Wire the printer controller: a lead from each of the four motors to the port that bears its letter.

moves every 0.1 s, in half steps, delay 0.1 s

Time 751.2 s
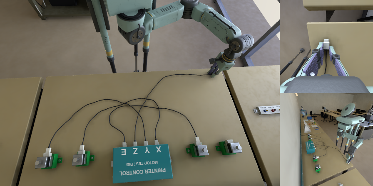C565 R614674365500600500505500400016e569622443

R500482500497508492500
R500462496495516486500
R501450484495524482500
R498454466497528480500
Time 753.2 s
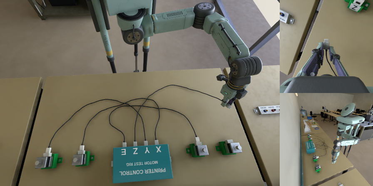C565 R608656309524595482412514454016e579612410

R490512439515532509500
R492514443517530513500
R492516441517530515500
R492516441515528513500
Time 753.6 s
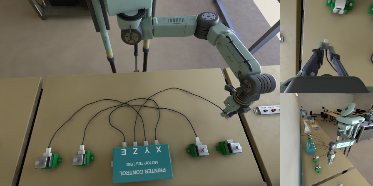C565 R606659296512599489403509478016e579612392

R494516441513522511500
R498518444511514511500
R502518448509508509500e472498416
R503514456506502504500e475498430
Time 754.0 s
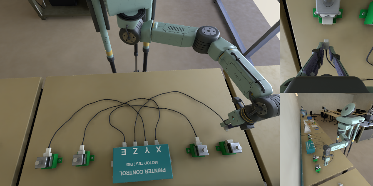C565 R605663283501600498400501493016e575614372

R502506476502500500500
R501504492
hold
R500498500
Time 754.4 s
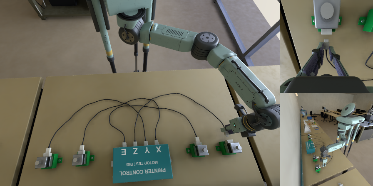C565 R606664279500600500400500493016e572614362

hold
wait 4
R500498494
R499498486
R499500482
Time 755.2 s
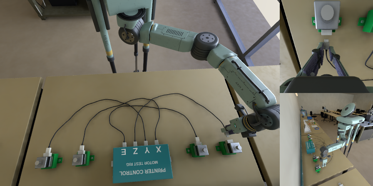C565 R606664278500600500400500493016e572614362

R501500482
R501500482
R501500482498500500500
R501500478494500500500
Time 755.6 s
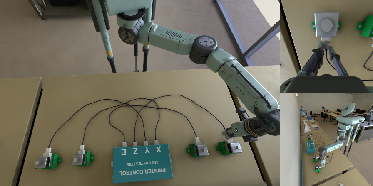C565 R606664275500600501400500493016e569614356

R502500474
R502500476
hold
R500500494496500498500
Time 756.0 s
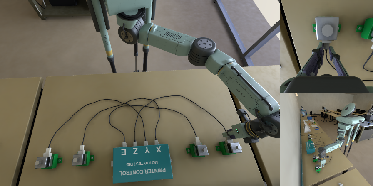C565 R606664273499600500400499493016e567614354

R498500504498500498500
R498500506
hold
hold
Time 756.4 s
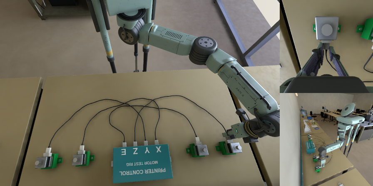C565 R606664273501600499400501493016e569614356

R498498504502502502511
hold
hold
hold
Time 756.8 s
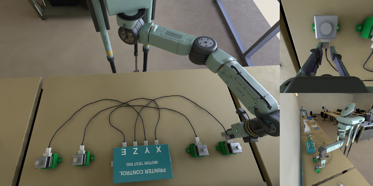C565 R606663274500600500400500494027e569614355

R502498502500500498517
R501480516494500494500
R500458534489500489540e533474580
R498440554485500487500
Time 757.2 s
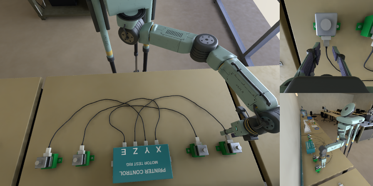C565 R606661276503600497400503494041e570613359

R496434566485500485500
R495432572485500483500
R497434576485500483500
R497436574487500485500e505470603
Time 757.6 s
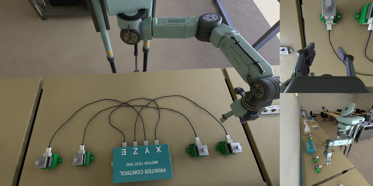C565 R605647290516598486401515493070e577606383

R497440570491500487500e498470590
R496450556493500489500e496480566
R497464542495498492500e495486550
R499482522e496492524
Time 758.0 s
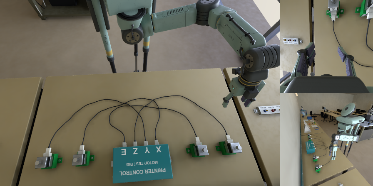C565 R604635304526594478403524491070e577601403

Re497496508
hold
hold
hold
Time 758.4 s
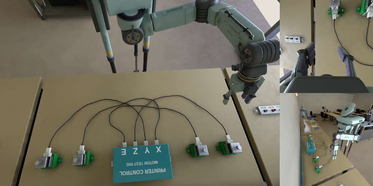C565 R604634306527594478404525490070e577600406

hold
hold
hold
hold
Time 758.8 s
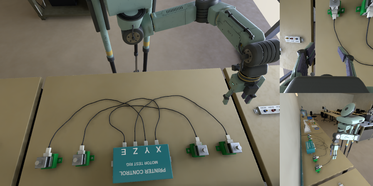C565 R604634306527594478404525490070e577600406

hold
hold
hold
hold
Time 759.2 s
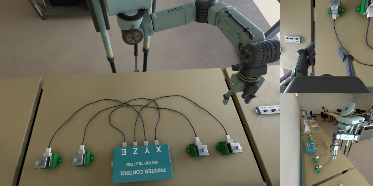C565 R604634306527594478404525490070e577600406

done
